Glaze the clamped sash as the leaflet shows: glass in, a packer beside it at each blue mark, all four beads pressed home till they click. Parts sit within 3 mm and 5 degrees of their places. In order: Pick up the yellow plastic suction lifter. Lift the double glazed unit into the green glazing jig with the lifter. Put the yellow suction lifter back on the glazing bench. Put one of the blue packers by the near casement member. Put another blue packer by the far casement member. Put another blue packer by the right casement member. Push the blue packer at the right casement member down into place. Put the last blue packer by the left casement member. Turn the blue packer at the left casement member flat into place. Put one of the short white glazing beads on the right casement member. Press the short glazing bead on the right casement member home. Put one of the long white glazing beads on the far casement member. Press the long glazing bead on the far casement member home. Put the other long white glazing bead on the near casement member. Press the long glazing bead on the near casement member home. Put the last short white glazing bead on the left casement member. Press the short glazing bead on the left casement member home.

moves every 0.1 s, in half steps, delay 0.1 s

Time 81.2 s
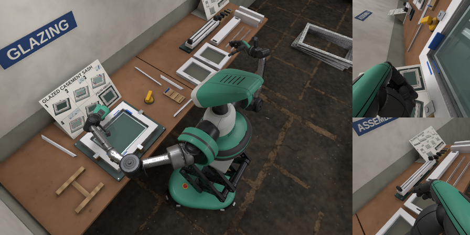C558 R597745534416553515517500598096t515488623i521606624m504606625r487607622l472604602e639795463 L401791431467585542447520418000t521456581i517452624m506456574r490459566l478461560e460749335

hold
hold
hold
L517496507495502493500
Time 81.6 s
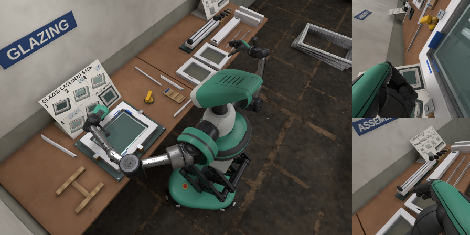C558 R596745533416553515517500598096t515488623i521606624m504606625r487607622l472604602e639795463 L400792430468585542447520417000t521456581i517452624m506456574r490459566l478461560e460749335

L532496512491504486500
L547494519486508477500
L559494524483510470500
L566494527484510468500
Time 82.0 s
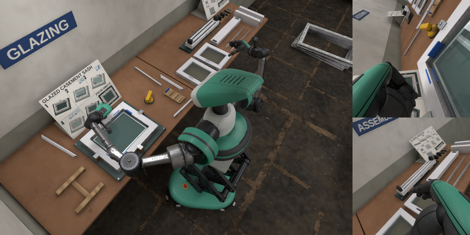C558 R596745533416553515517500598096t515488623i521606624m504606625r487607622l472604602e639795463 L407792433477590537447521418000t521456581i517452624m506456574r490459566l478461560e459748337

L568498528482510468500
L566500527482510468500e494492540
L564504527484510468500e494494542
L557508523487510471500
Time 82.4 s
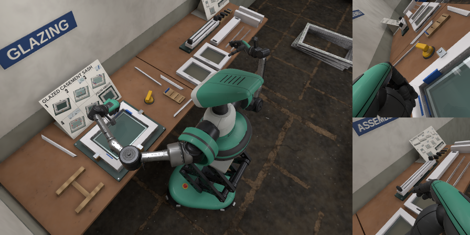C558 R596745534416553515517500598096t515488623i521606624m504606625r487607622l472604602e639795463 L422791438501596526446523419000t521456581i517452624m506456574r490459566l478461560e458747344

L547512519489508475500
L534512515491506482500
L523514509494504489500
L511510504
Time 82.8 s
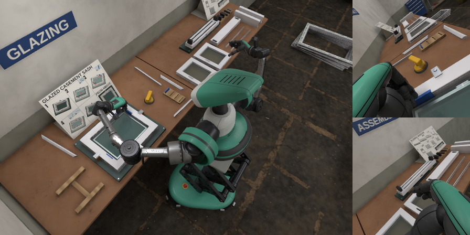C558 R596745534416553515517500598096t515488623i521606624m504606625r487607622l472604602e639795463 L432794442519597517446525420000t521456581i517452624m506456574r490459566l478461560e458748351

L504504501500500498500
hold
hold
hold
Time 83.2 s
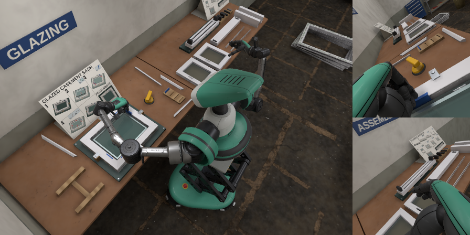C558 R596745534416553515517500598096t515488623i521606624m504606625r487607622l472604602e639795463 L434795442522596516446526420000t521456581i517452624m506456574r490459566l478461560e458749352

hold
L498498500
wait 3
L499514504
L497526507498500498500
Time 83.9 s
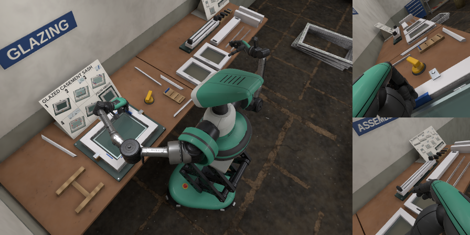C558 R596745534416553515517500598096t515488623i521606624m504606625r487607622l472604602e639795463 L434795443522596517446526420000t521456581i517452624m506456574r490459566l478461560e458748352

L497528506
L497520504
L500514500
L500518498
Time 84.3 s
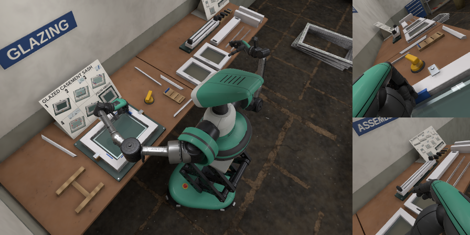C558 R597745533416553515517500598096t515488623i521606624m504606625r487607622l472604602e639795463 L433799444523596516446527420000t521456581i517453624m506456574r490459566l478461560e458751355

L498524498
L498530498
L498534498
L498538498
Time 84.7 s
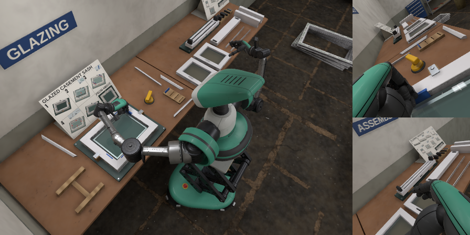C558 R597745533416553515517500598096t515488623i521606624m504606625r487607622l472604602e639795463 L433799444523596517446527420000t521456581i517453624m506456574r490459566l478461560e458751355

L498544498i500499500
L498546498
L498538498496500501500i499497501
L497526495i499497501e499498496
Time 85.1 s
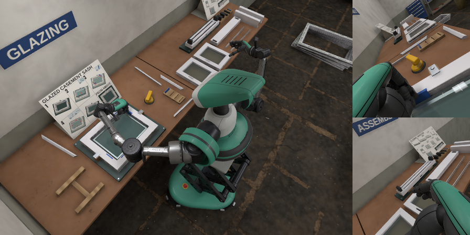C558 R597745533416553515517500598096t515488623i521606624m504606625r487607622l472604602e639795463 L433799444523596518446528421000t521456581i518454624m506456574r490459566l478461560e458752356

L497504495
L496482497
L498478498
L500482498i500499500
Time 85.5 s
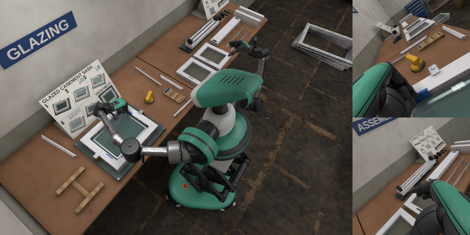C558 R596745534417553515517500598096t515488623i521606624m504606625r487607622l472604602e639795463 L433797443523596516446527420000t521456581i517452625m506456574r490459566l478461560e458750354

Li500501500
Li500499500
L500504502i500499500
L501512504
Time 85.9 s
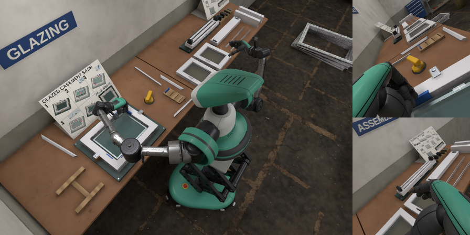C558 R596745533416553515517500598096t515488623i521606624m504606625r487607622l472604602e639795463 L433796443523596516446526420000t521456581i517453624m506456574r490459566l478461560e458749354

L503520505i500501500
L504520503i500502500
L502516500i500501500
L500516498i500499500
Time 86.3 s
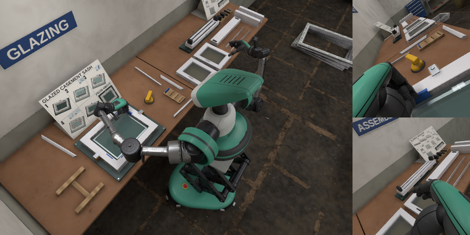C558 R596745533416553515517500598096t515488623i521606624m504606625r487607622l472604602e639795463 L433799444523596517446527420000t521455581i517453624m506456574r490459566l478461560e458751355

L498522498
L498526498
L498530498i500499500
L500534498
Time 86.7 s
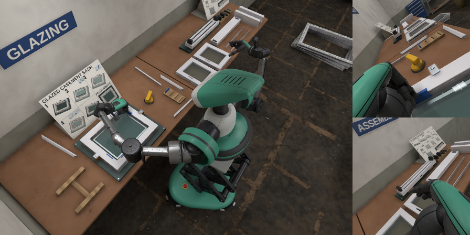C558 R597745533416553515517500598096t515488623i521606624m504606625r487607622l472604602e639795463 L433799444523596518446527420000t521456581i518454624m506456574r490459566l478461560e458751355

L498540498
L499544496
L499546496
L499538496
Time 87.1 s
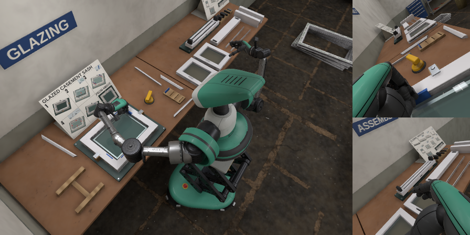C558 R597745533416553515517500598096t515488623i521606624m504606625r487607622l472604602e639795463 L433799444523596519446528421000t521456580i518454624m506456574r490459566l478461560e458752355

L497526493e498498498
L497502493
L497482495i499498501
L498478498
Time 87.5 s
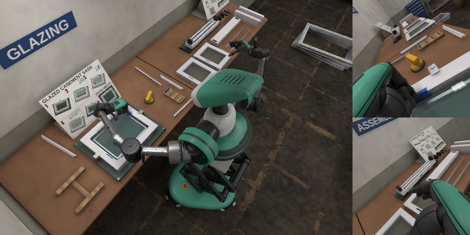C558 R596745534416553515517500598096t515488623i521606624m504606625r487607622l472604602e639795463 L433799443523596516446527420000t521456580i518454624m506456574r490459566l478461560e458750355

L502482498
L502494498
hold
L500504500
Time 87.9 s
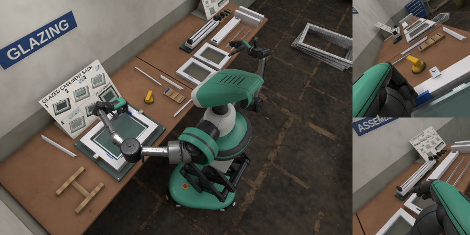C558 R597745533416553515517500598096t515488623i521606624m504606625r487607622l472604602e639795463 L433796443523596516446526420000t521456581i517452625m506456574r490459566l478461560e458749354

L502512502
L503520505
L503520505
L502516500
